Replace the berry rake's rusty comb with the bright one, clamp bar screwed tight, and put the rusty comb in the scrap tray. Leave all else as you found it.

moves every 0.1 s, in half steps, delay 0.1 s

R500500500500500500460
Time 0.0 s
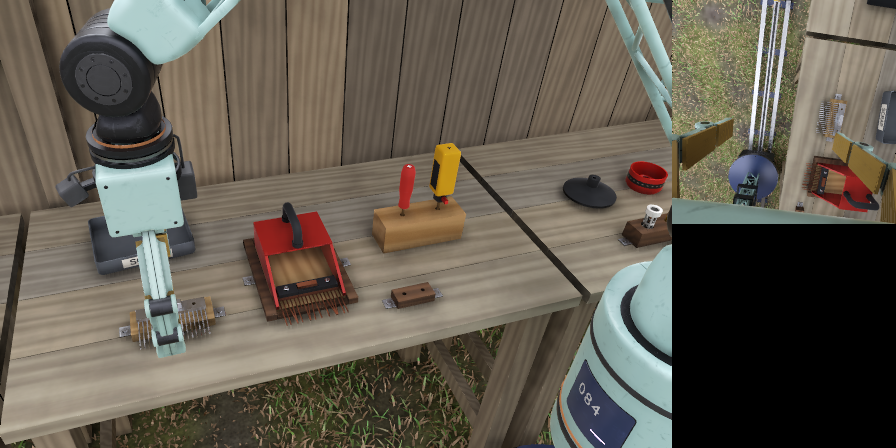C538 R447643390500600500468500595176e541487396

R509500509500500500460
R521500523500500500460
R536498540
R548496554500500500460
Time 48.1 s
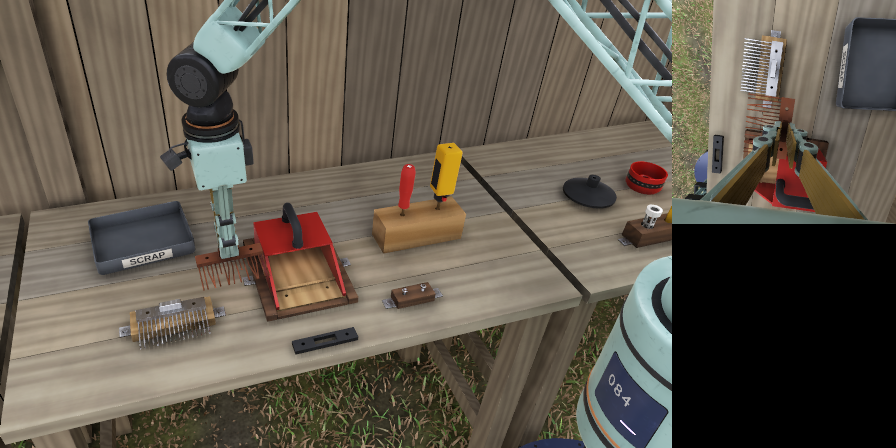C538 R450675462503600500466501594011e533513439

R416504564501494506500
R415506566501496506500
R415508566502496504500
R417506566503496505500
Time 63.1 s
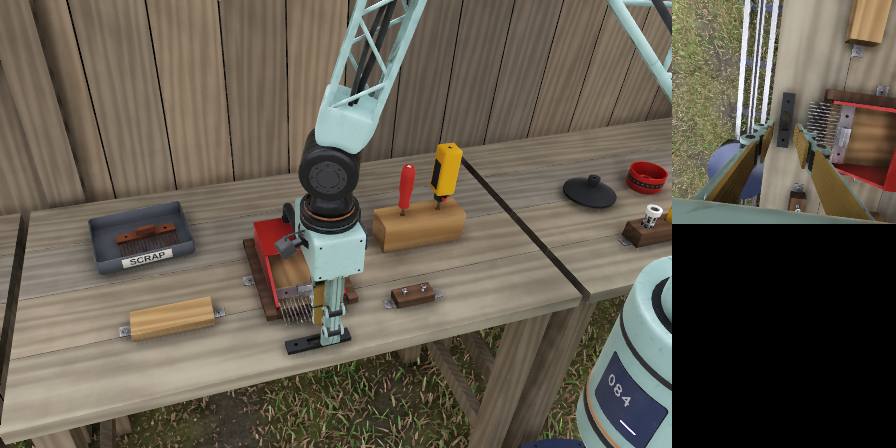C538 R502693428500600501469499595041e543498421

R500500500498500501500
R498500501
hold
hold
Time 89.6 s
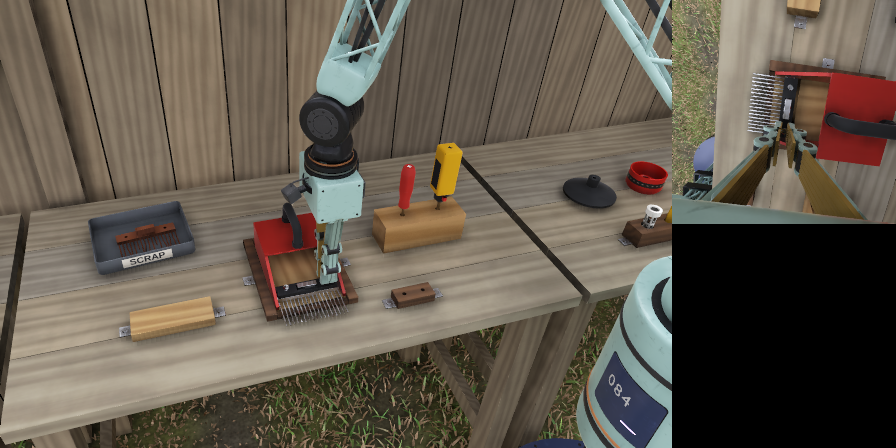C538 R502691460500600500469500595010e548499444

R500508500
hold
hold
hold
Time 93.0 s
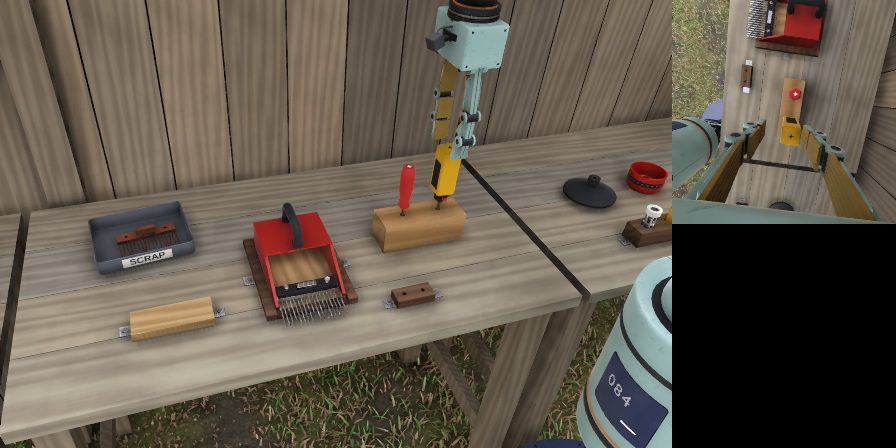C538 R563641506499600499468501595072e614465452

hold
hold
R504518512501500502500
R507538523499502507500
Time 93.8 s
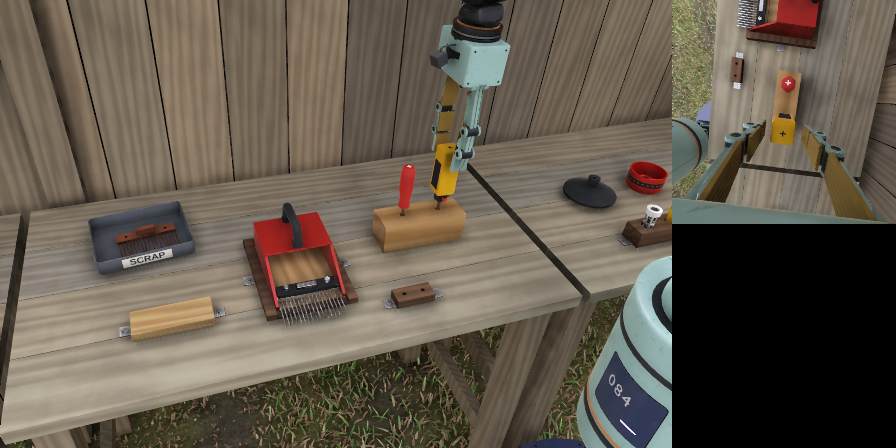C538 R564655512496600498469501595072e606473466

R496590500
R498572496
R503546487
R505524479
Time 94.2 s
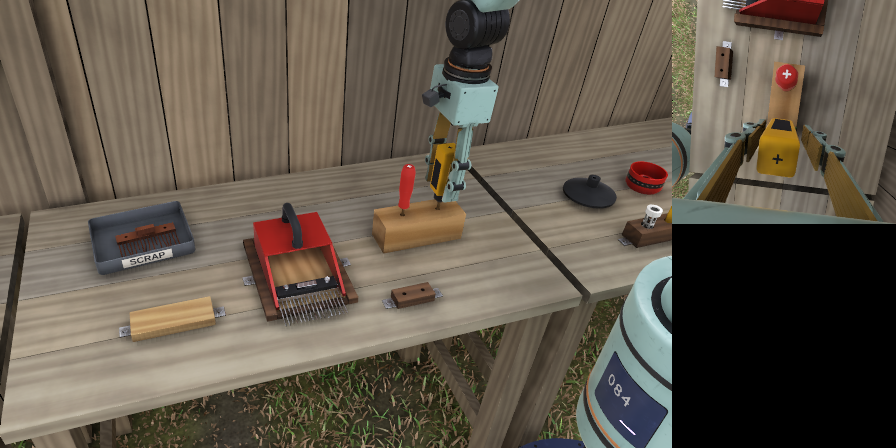C538 R563674511496600498469501595072e597481476

R507508474
R506500477
R505490493
R497478513
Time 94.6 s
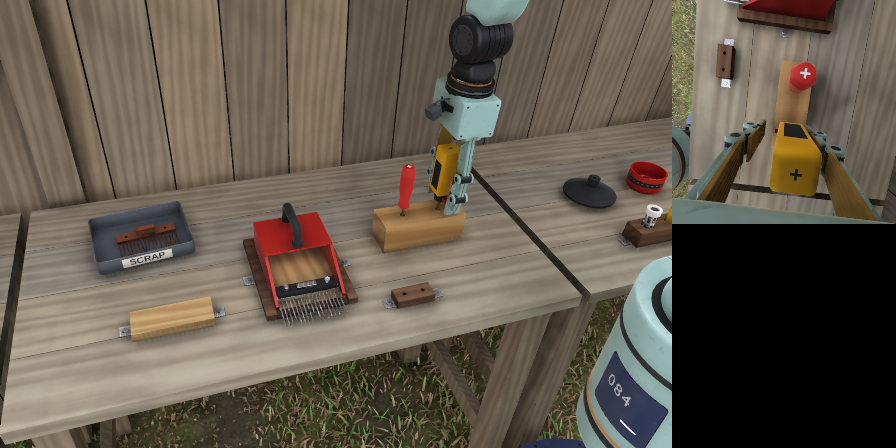C538 R564675506495600499469499595072e597480475

R495476521
R495482516
R498492510
hold
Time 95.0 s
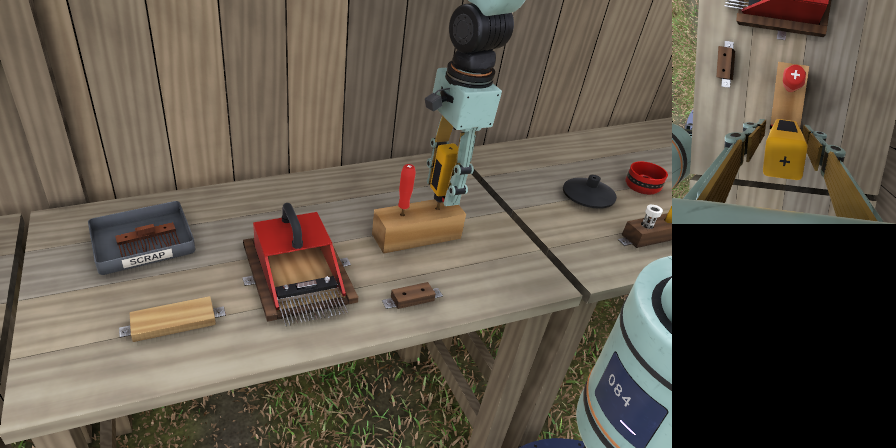C538 R564671510495600498469500595072e599479474

hold
R500500500500500500460
R500498500500500500460
R498498501500500500460
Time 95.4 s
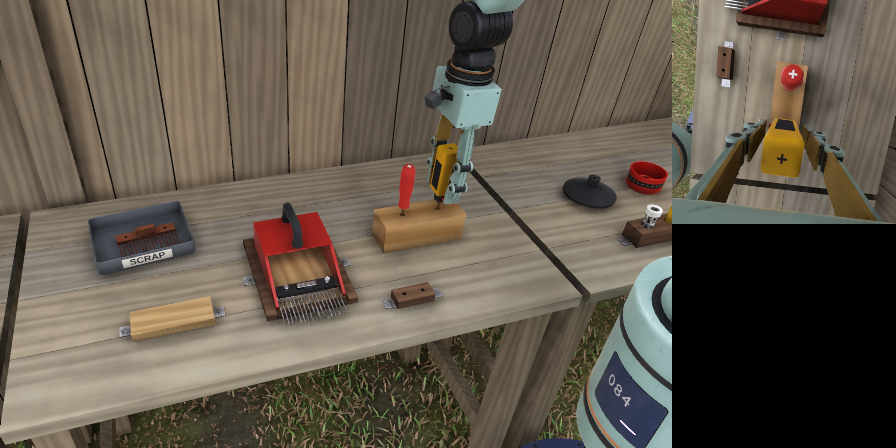C538 R564671510495600498469500595058e599479474

R498500501500500500460
R500500500500500500460
R500500500501500502490
R500500500501500502490
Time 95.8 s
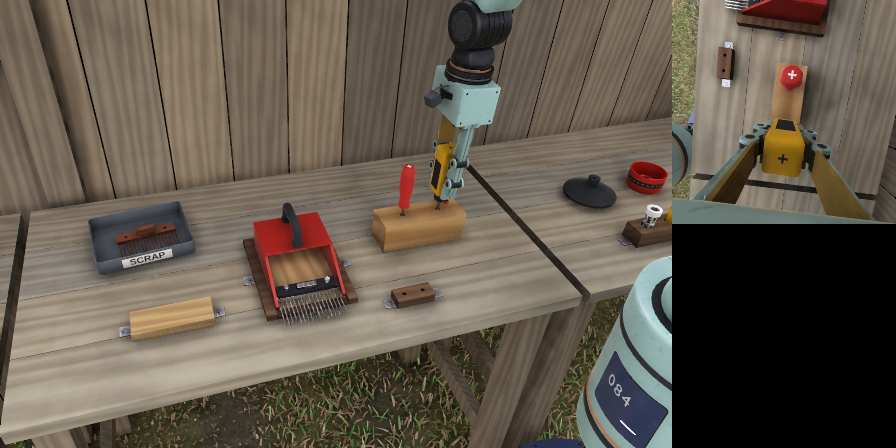C538 R564670510495600498469500595041e599479474

R498500501500500500490
hold
hold
hold
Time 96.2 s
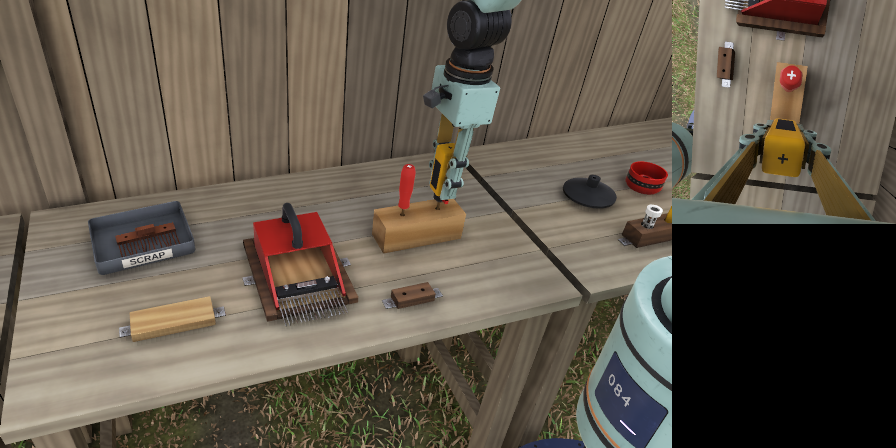C538 R563670510496600498469501595041e599479474

hold
hold
R501482502
R503458501
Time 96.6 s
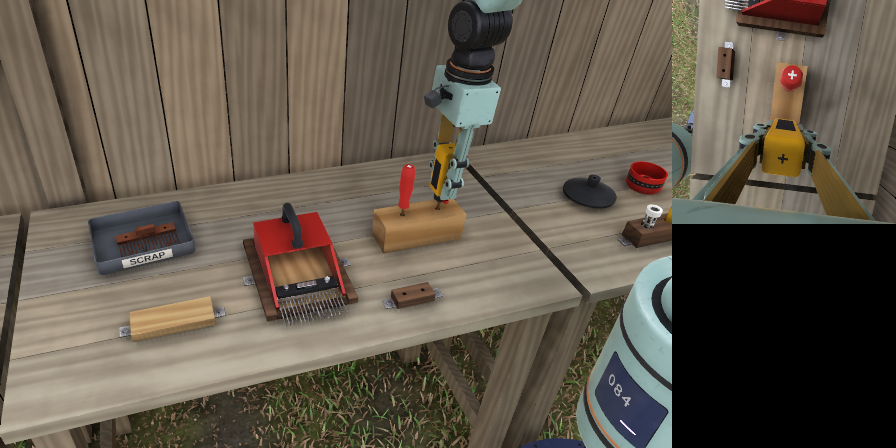C538 R564669510496600498469501595041e600478473

R504434500
R504420500
R499412494
R488410481501500497500
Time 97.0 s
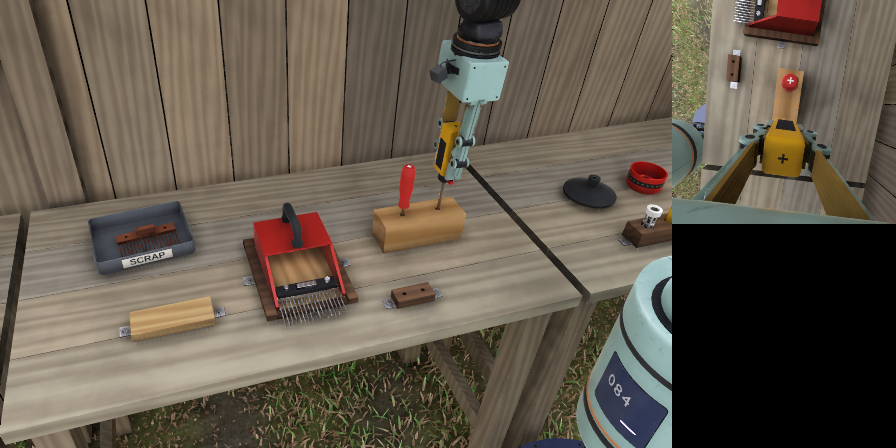C538 R564653510495600498469500595041e610470461

R467436454500500496500
R450468429499500494500
R436490420499498494500
R431494419497498495500
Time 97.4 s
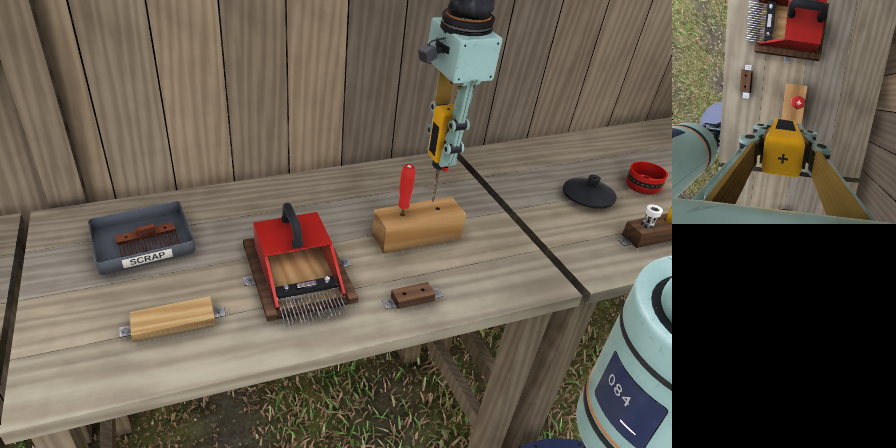C538 R554644497500600500469500595041e608466448

R426500426
R420504433
R416510438
R412512442
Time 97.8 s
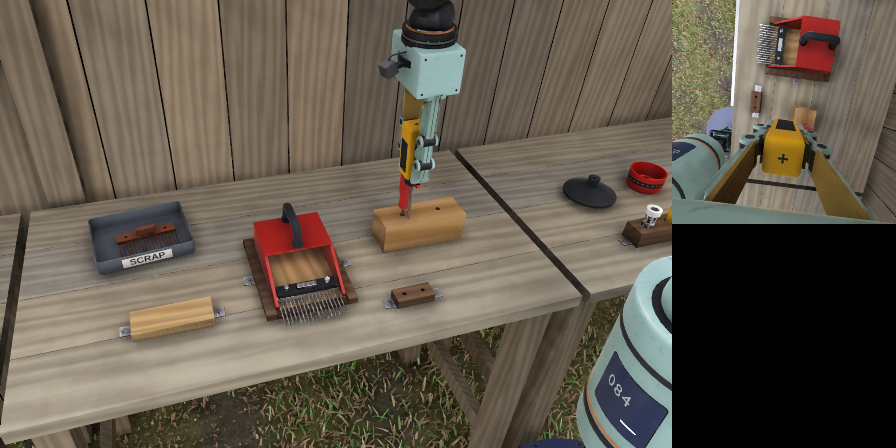C538 R537644482502600500469501595041e598468442

R411514445
R411514445497500504500
R411514445
R413516446
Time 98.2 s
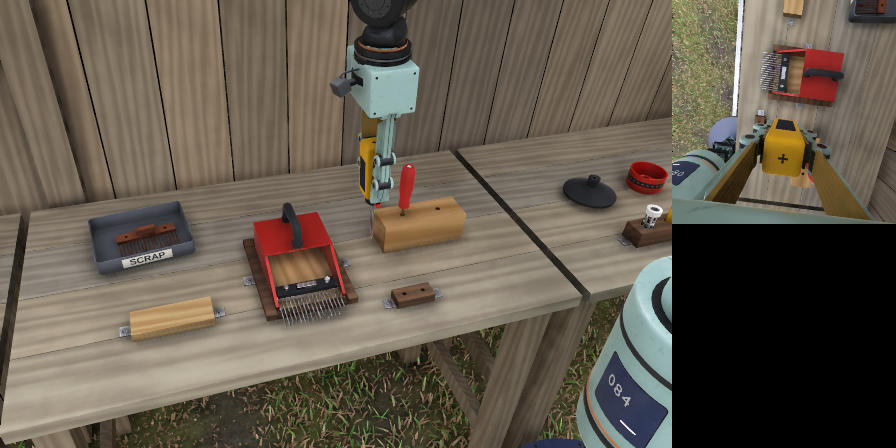C538 R518648470502600500469501595041e585473438

R426520453
R440526463
R460536475
R476542488
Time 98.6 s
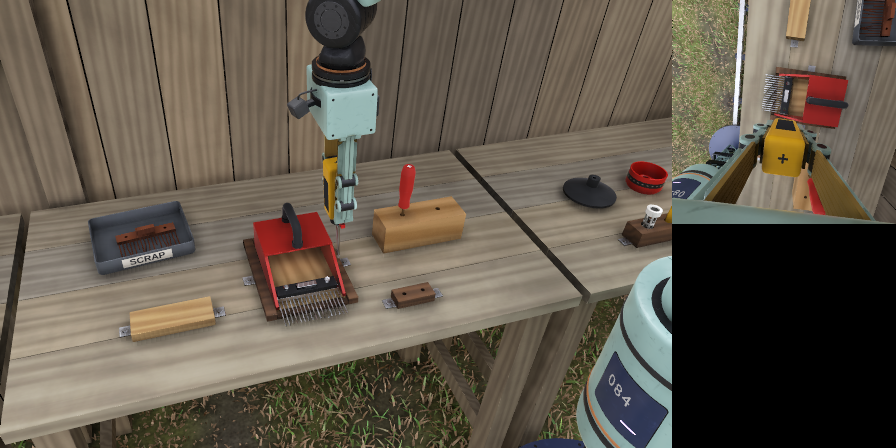C538 R505654461502600500469501595041e574478436

R490540494
R496530497
R500516500
R501506502
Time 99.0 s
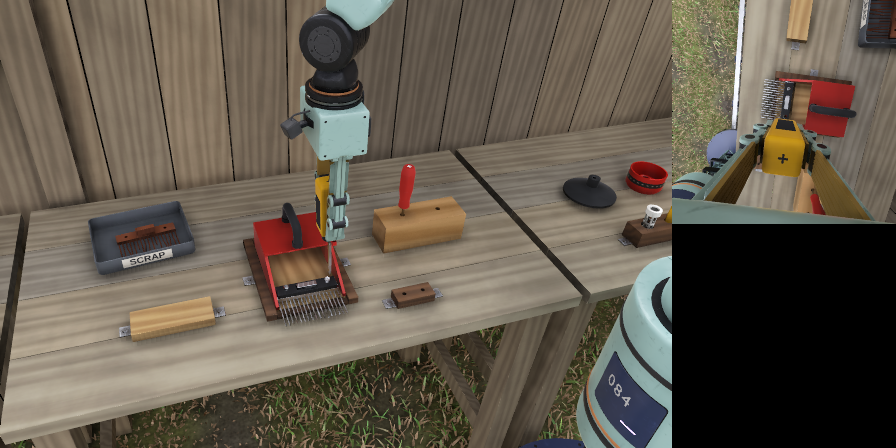C538 R503660460501600499469501595041e569481437

hold
hold
hold
R500498500499500503500
R500498500497500506500
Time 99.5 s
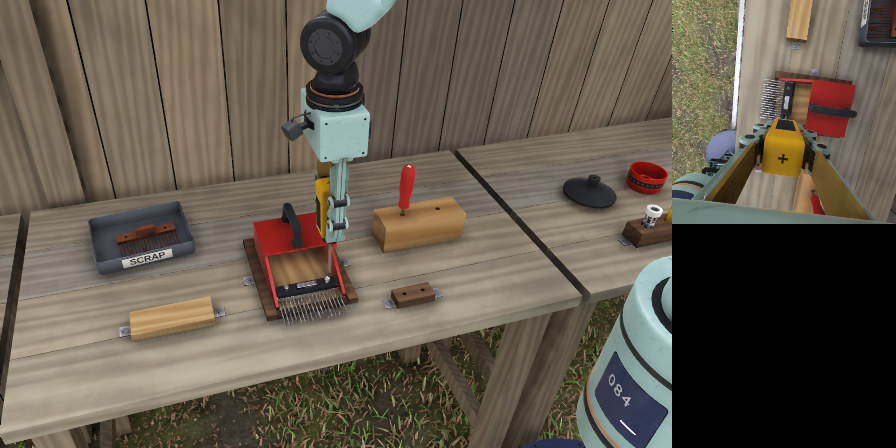C538 R503661461500600499469501595041e569481438

hold
hold
hold
hold
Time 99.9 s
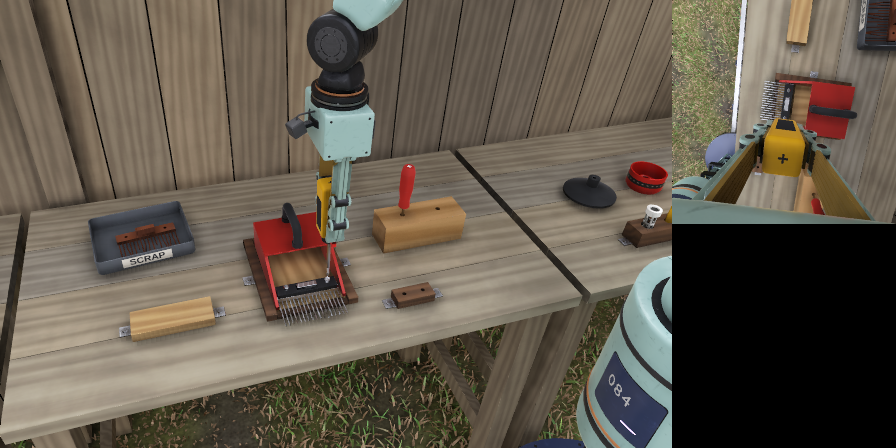C538 R503661461498600497469502595041e570481438

R500506500
R499512498
R497520499
R500522500
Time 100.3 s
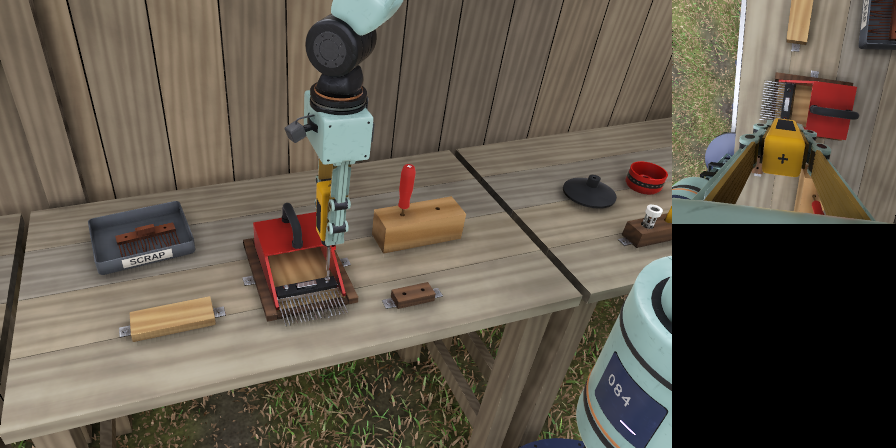C538 R503663460498600498469502595041e568482439

R500522500
hold
R500518500
hold
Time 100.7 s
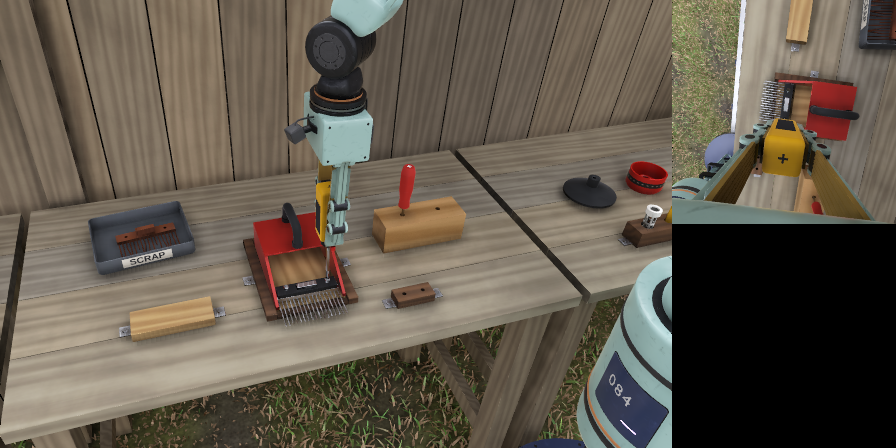C538 R503663461498600497469502595041e568482439

hold
R501520497
hold
R500518500
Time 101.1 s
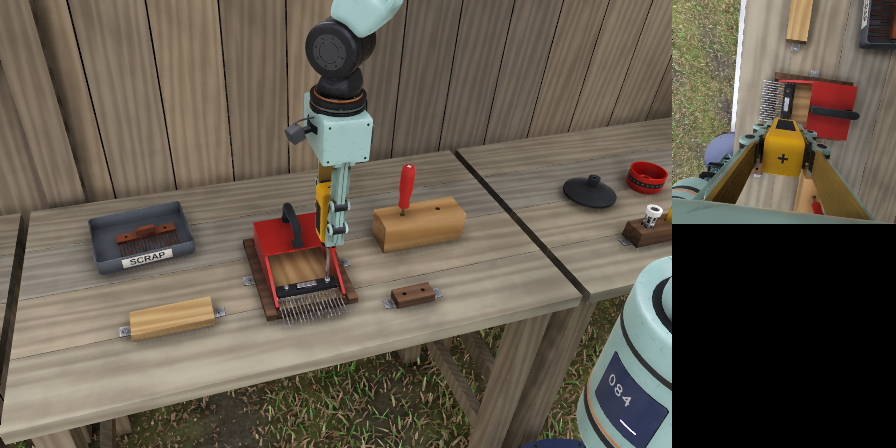C538 R503663460498600498469501595041e568482439

R500518500
hold
hold
R500518500
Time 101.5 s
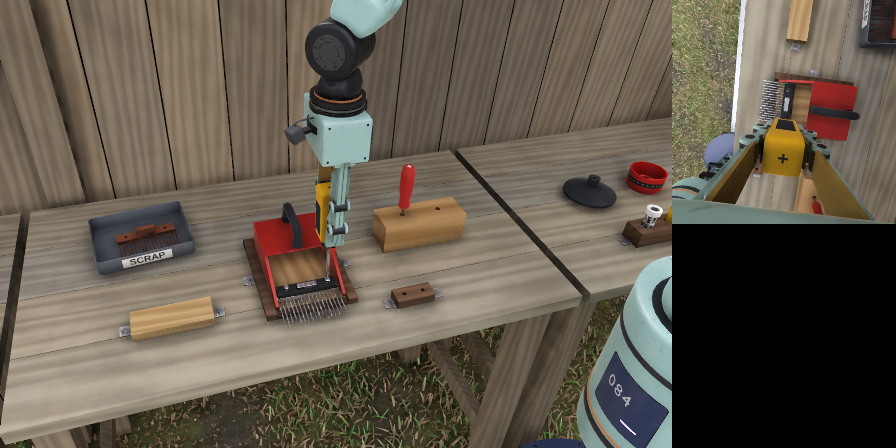C538 R503664461498600497469502595041e568482439

R500520500
hold
hold
hold
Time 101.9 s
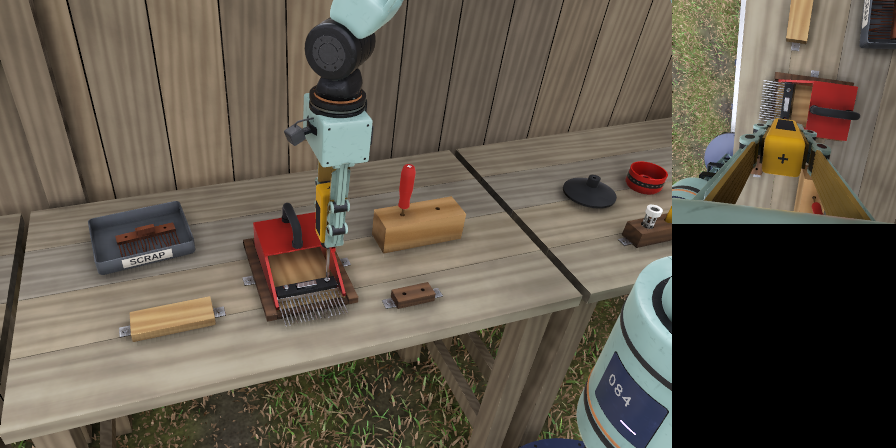C538 R503664461498600497469502595041e568483439

hold
hold
hold
hold
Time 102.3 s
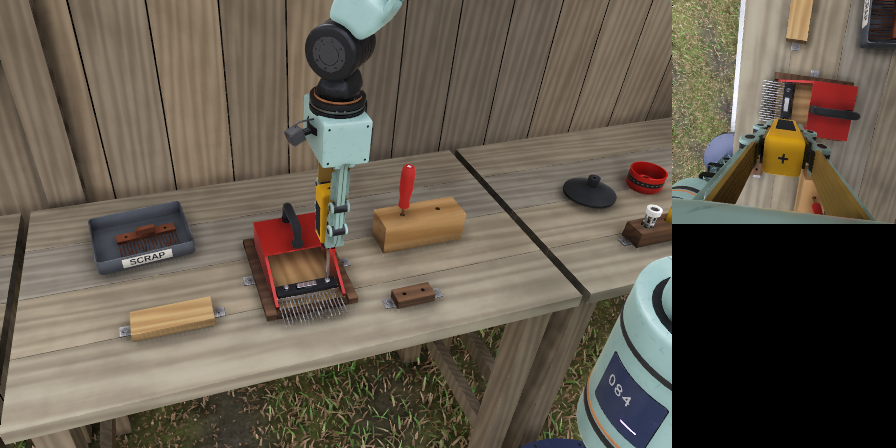C538 R503664461498600497469502595041e568483439

hold
hold
R501516497
hold
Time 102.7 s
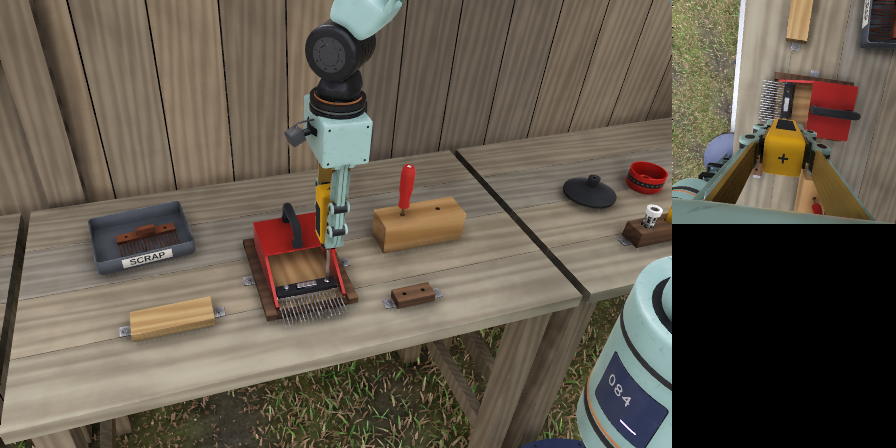C538 R503664461498600497469502595041e567483439

R502518499
hold
hold
R500518500
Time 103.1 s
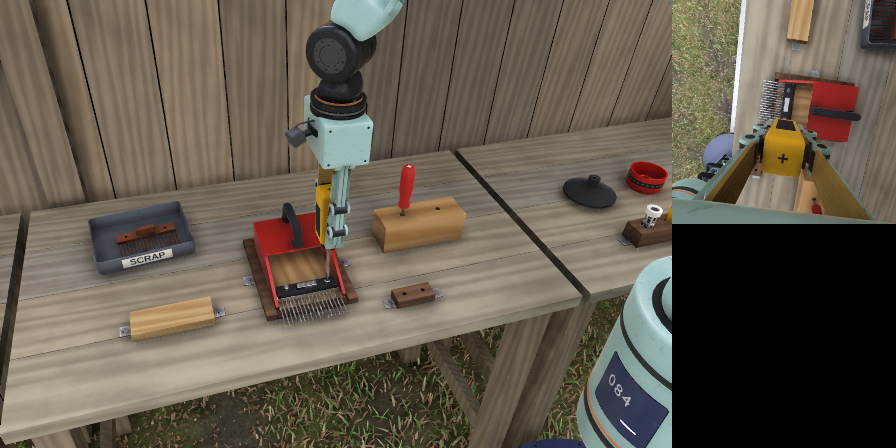C538 R503665461498600497468502595041e567483439

hold
hold
hold
hold
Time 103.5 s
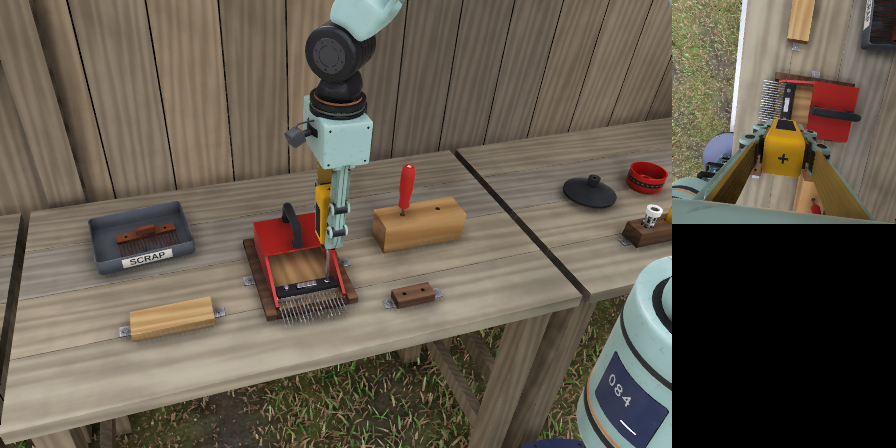C538 R503665461498600497468502595041e567483439

hold
hold
R502518499
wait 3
R502508499500496500500
R502496499500492500500
R502484499500494500500
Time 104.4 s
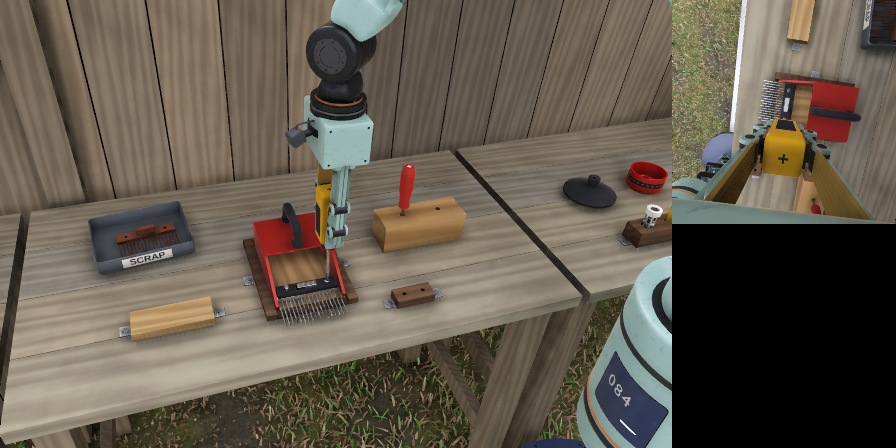C538 R503665461497600498466501594041e568483439

R497470499
R485462497
R469462489499502498500
R445476481499504498500
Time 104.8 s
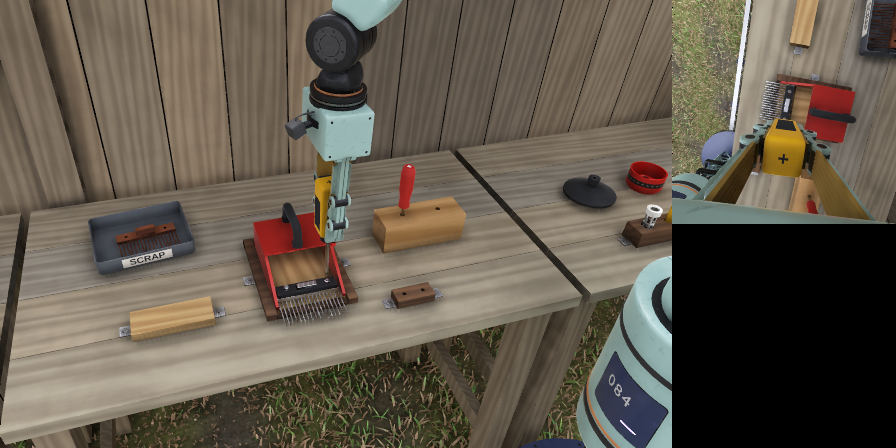C538 R501658460497600497464501593041e570480437

R426492475501506502500
R427506477499506503500
R442508480500504504500
R465514489
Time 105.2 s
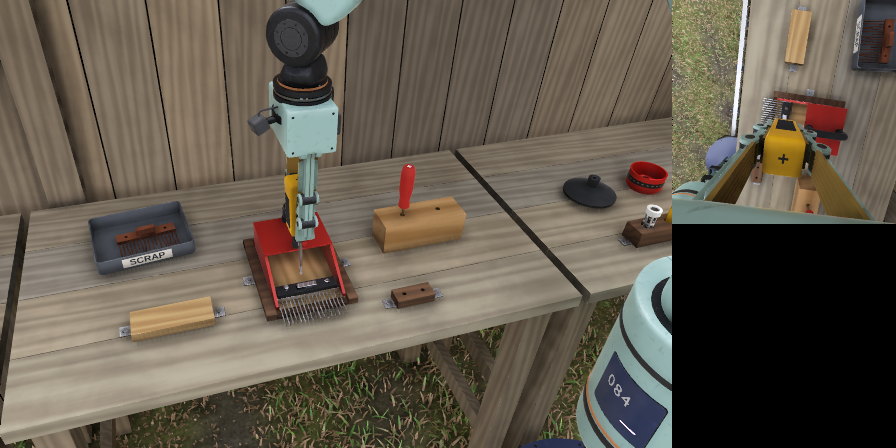C538 R486657455499600498468502595041e562485434

R484518495
R497514499
hold
hold
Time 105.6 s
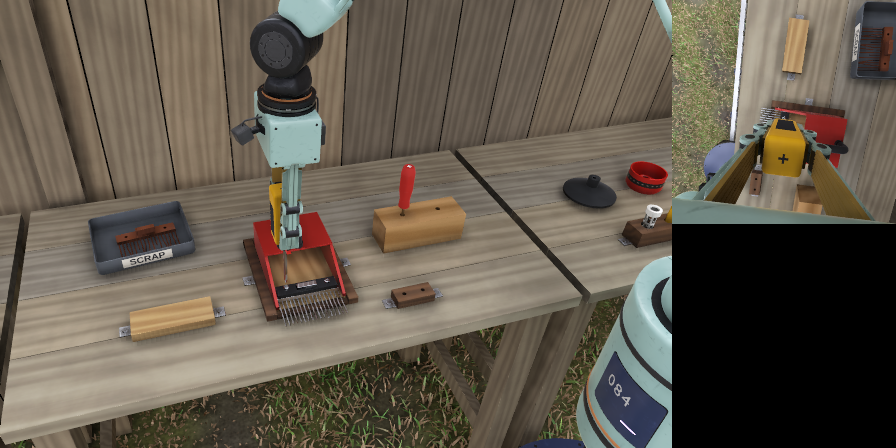C538 R483661454497600498469501595041e560487434

hold
R500500500
hold
R500500500
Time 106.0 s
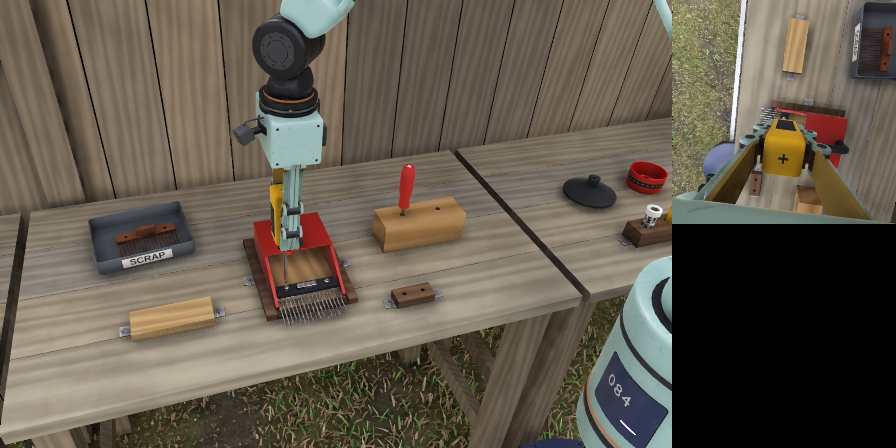C538 R483661454497600498469501595041e560487434

R500506500500502500500
R500514500
R500520500
R500522500
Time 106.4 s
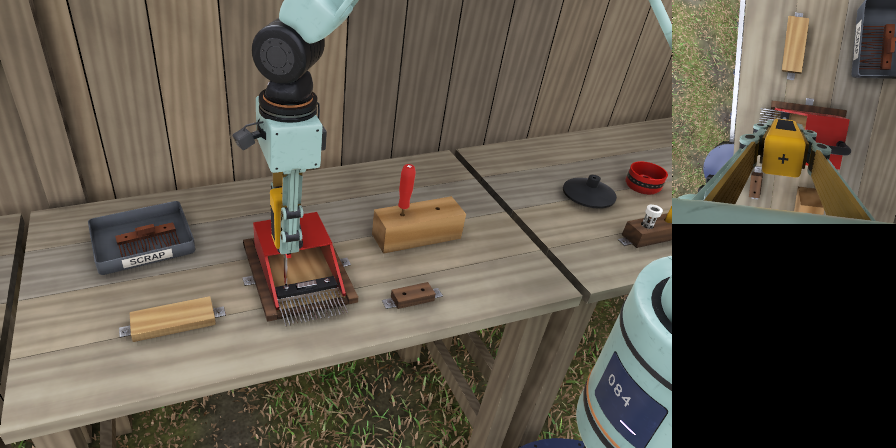C538 R483663454497600498469501595041e558488434

R500522500
hold
hold
hold
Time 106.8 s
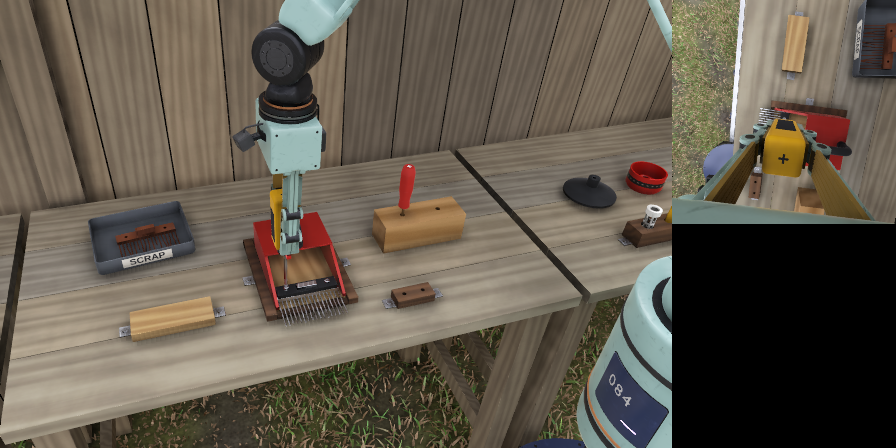C538 R483663454497600498469501595041e558488435

hold
hold
hold
hold
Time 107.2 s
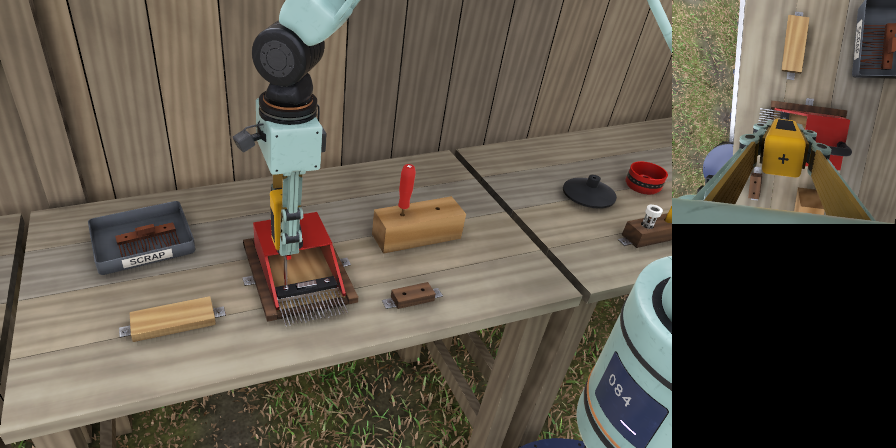C538 R483664454497600498469501595041e558488435

hold
hold
hold
hold
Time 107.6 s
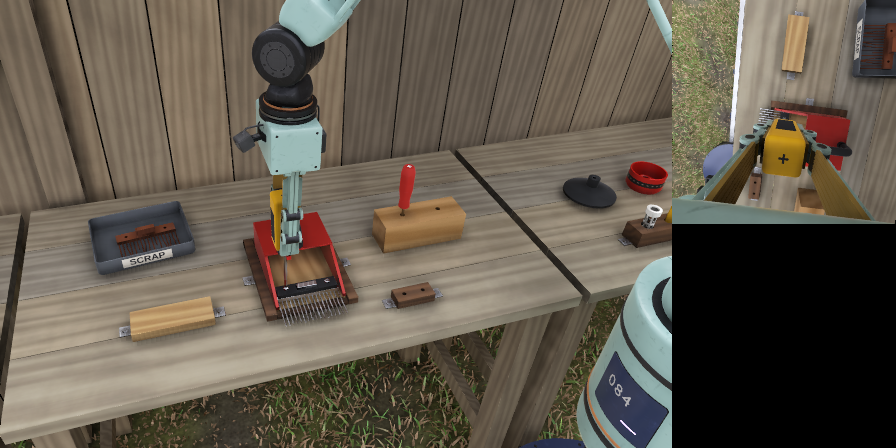C538 R483664454497600498469501595041e558489435

R499520498
hold
hold
hold
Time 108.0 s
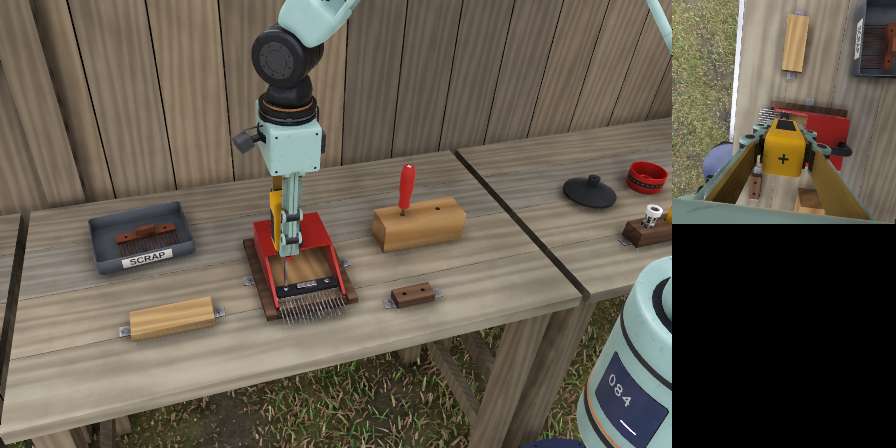C538 R483664454497600498469501595041e557489434

R500520500
hold
R500518500
hold
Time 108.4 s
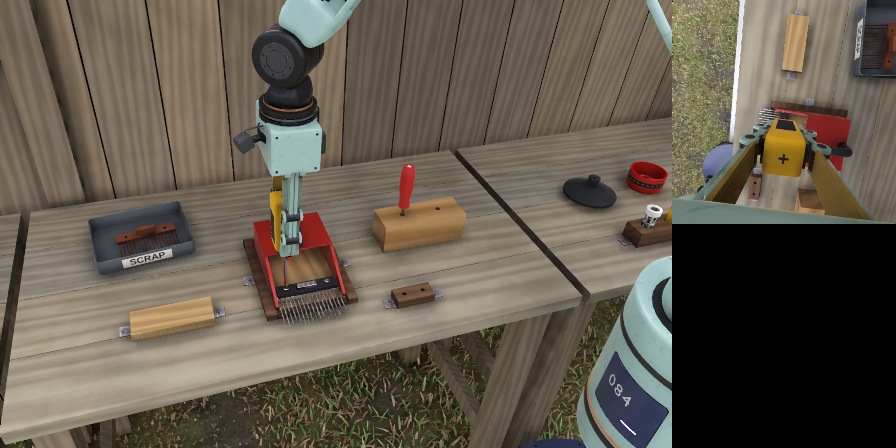C538 R483664454497600498469501595041e557489435

hold
hold
hold
R500518500
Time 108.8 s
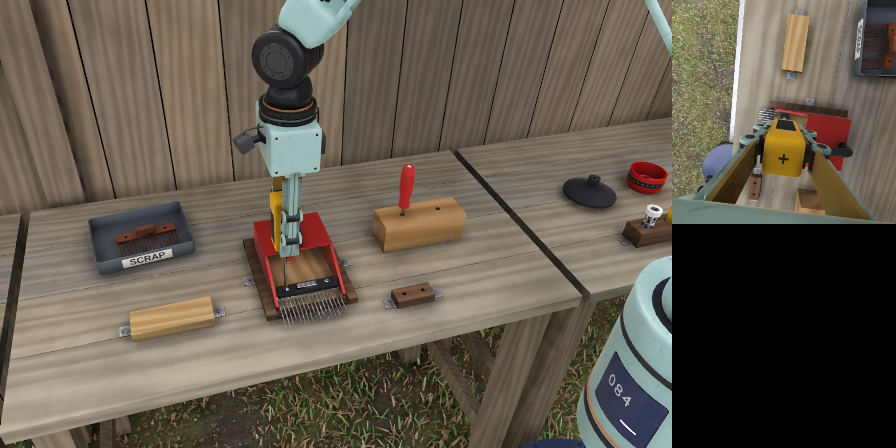C538 R483665454497600498469501595041e557489435

hold
R502516499
hold
R501518497
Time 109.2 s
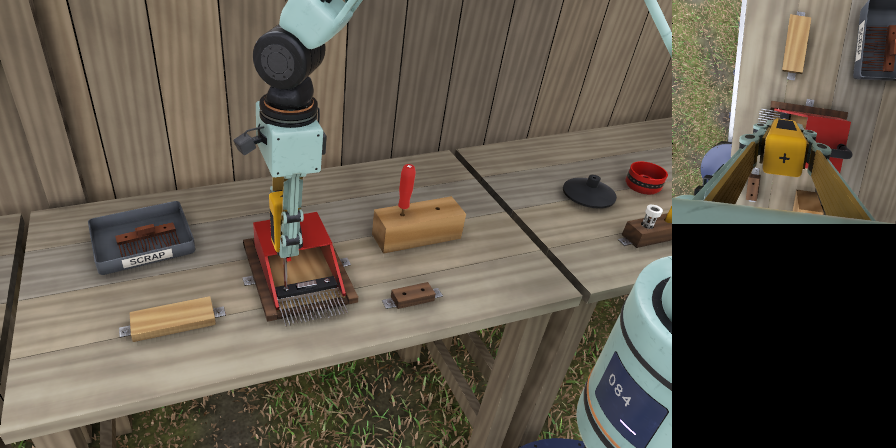C538 R483665454496600498468501595041e557489435

hold
R502520499
hold
hold
R502508499499496498500
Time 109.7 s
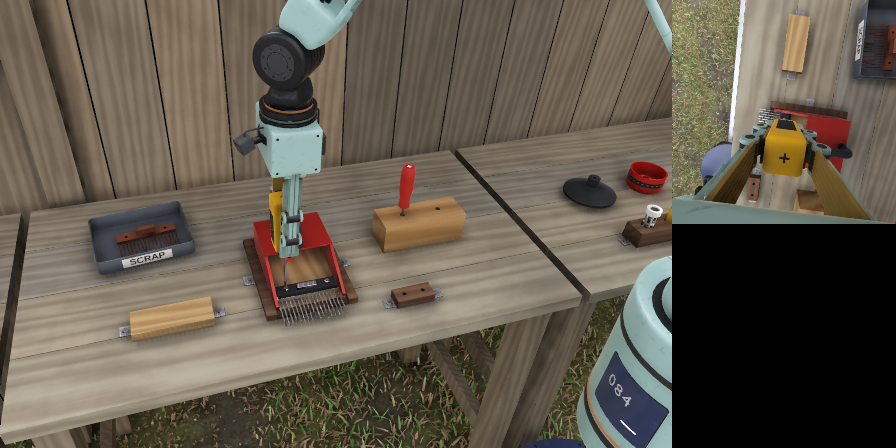C538 R483665454496600498468501595041e557489435

R502496499499492498500
R502480499500494500500
R502462499
R505440502
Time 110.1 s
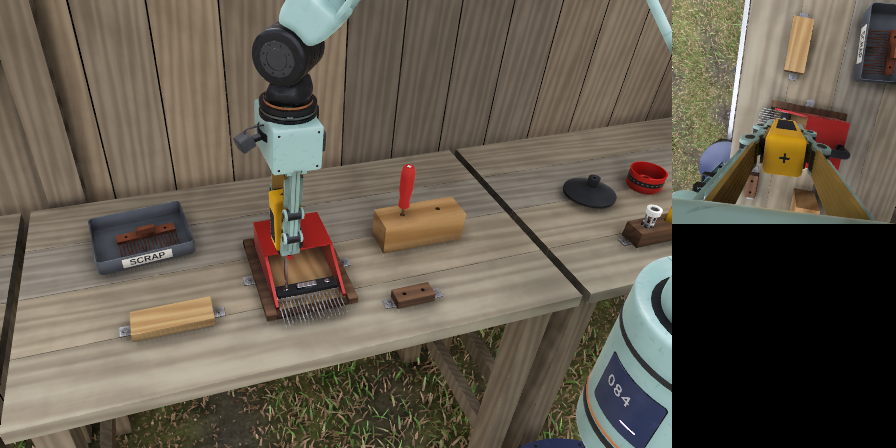C538 R483661454496600498464501593041e560487434

R514430509
R543436523
R572454539499502498500
R588472549
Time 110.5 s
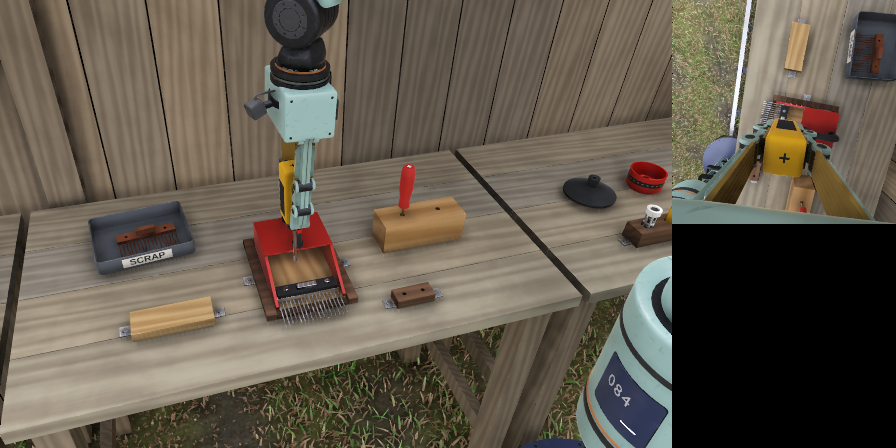C538 R492648459496600498465501594041e573478434

R595482552499502498500
R597490553501502497500
R599492552501502497500
R598490551503502496500
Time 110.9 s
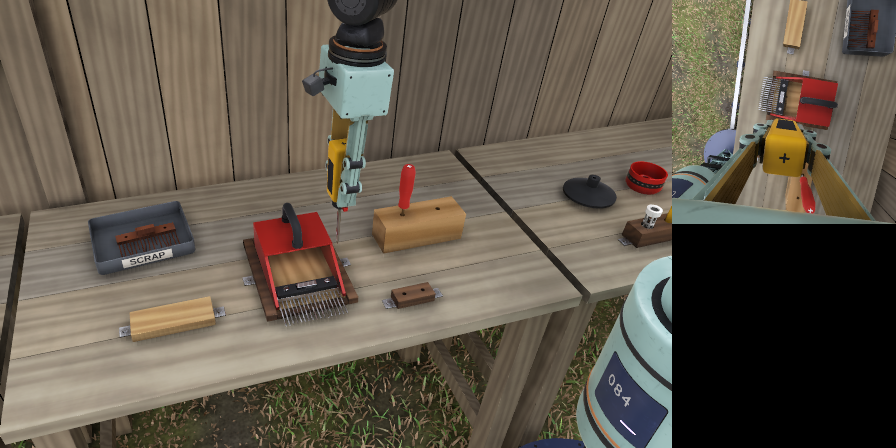C538 R513645470494600497466501594041e587472439

R596490551503502496500
R597490553
R597492553502502495500
R595492557502504495500
